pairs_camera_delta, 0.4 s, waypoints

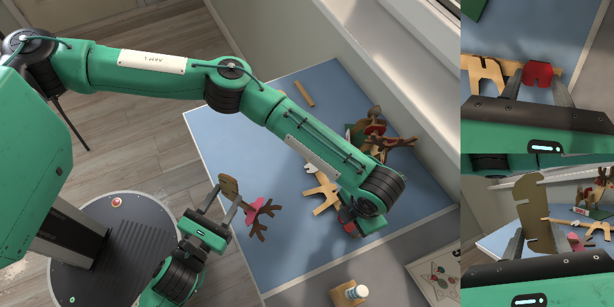R -7 95 712, 50 -77 39, 86 42 -29, 45. L 295 167 773, 7 47 88, 38 80 -46, 49. Base. Camera 798, -6 -48 -88

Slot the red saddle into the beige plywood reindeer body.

R: position x=+0 y=+0 z=+0 rotation rx=+0.0 ry=+0.1 rz=+0.0 grip=-10 | L: position x=-2 y=-6 z=-10 grip=-10 | base forward=+0 left=+0 turn_left=+0.0
